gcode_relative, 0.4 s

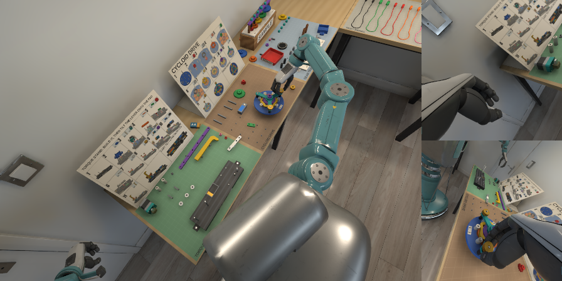R 347 -660 92, 0 0 -100, 51 86 0, 21, tips 15 27 124, 24 62 125, 6 62 125. L 571 319 143, -1 0 -100, -95 30 1, 16, tips 15 -31 125, 24 -63 126, 7 -63 126. Base. Camera 156 47 916, 36 -33 -87, -83 -55 -13

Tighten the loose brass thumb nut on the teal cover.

T1 G91 G1 X-0.7 Y-0.3 Z-1.8 A-0.2 B-0.1 C-45.9 S3.1
T1 M100 (thumb) 1.0 8.2 -2.0
T1 M100 (index) -0.5 -4.2 -1.1
T1 M100 (middle) -0.9 -3.9 -2.1
